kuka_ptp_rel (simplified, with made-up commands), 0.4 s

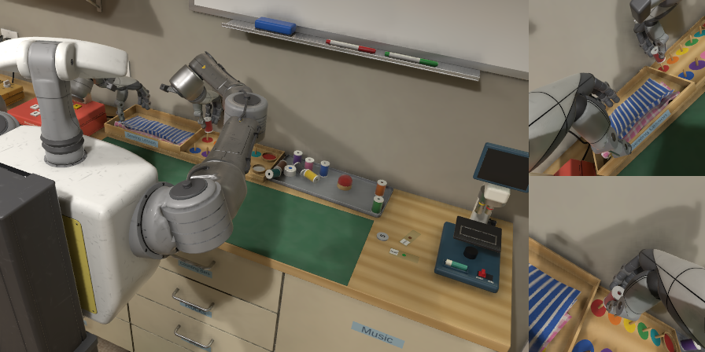R joints 92 9 -72 44 -131 67 -115, 789 142 84, 13 -1 -99, 99 -5 13, 21, tips 15 31 134, 25 68 135, 6 70 135, -11 63 132. L joints 101 83 -121 117 43 -27 75, 672 339 118, 13 -3 -99, -96 23 -14, 77, tips 11 -4 134, 25 -97 135, 6 -98 135, -12 -98 131. Torso joints 612. Base. Camera -464 -562 851, 77 30 -56, 40 -91 7

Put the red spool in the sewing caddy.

R: PTP_REL {A1 -0.05, A2 -0.32, A3 -0.04, A4 -0.44, A5 -0.08, A6 -0.18, A7 -0.04}
R: GRIP(6.3)
R: SET_thumb({thumb_x 0.0, thumb_y -1.1, thumb_z 0.2})
R: SET_index({index_x 0.5, index_y 1.1, index_z 0.6})
R: SET_middle({middle_x 0.0, middle_y 0.9, middle_z 0.0})
L: PTP_REL {A1 -0.02, A2 0.01, A3 -0.01, A4 -0.04, A5 0.01, A6 0.06, A7 -0.02}
L: GRIP(76.8)
